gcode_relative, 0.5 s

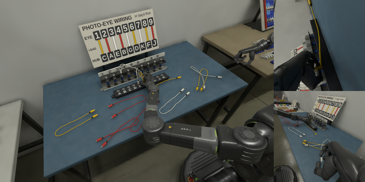R 430 -275 161, -27 39 -88, 82 57 1, 9, tips 17 30 107, 18 64 107, 7 44 74, -10 40 66, -21 39 60. L 708 306 44, 83 40 -40, -47 88 -11, 1, tips 15 -35 105, 19 -57 107, 6 -45 62, -10 -43 56, -22 -42 50. Base. Camera -7 620 785, 63 -23 -74, -40 -91 -6

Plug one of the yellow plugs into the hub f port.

T1 G91 G1 X0.4 Y0.2 Z-0.2 A0.0 B0.0 C0.0 S9.2
T2 G91 G1 X-0.4 Y-1.3 Z11.6 A4.7 B2.6 C0.1 S0.0
T2 M100 (thumb) -6.1 18.6 9.6
T2 M100 (index) -4.4 -17.0 11.8
